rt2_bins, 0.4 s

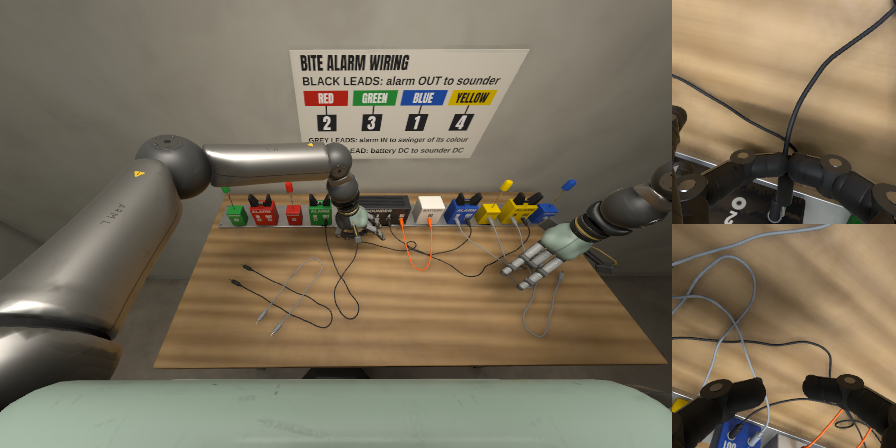R 429 -515 127, 10 14 -99, -64 76 4, 24, tips 0 -22 129, 23 102 130, 0 20 130, -23 103 129. L 546 -70 66, 5 -23 -97, -10 97 -23, 0, tips 0 11 129, 23 -78 145, 0 -5 131, -23 -78 145. Base. Head 0 52. Camera 130 -3 662, 62 0 -79, 0 -100 0

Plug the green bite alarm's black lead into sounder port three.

0 128 128 128 128 128 128 206 128 128 128 128 128 128 128 128 128 128 128 128 142 72 116 115 134 105 255 128 126 127 128 128 128 128 130 126 128 128 128 128 128 128 128 128
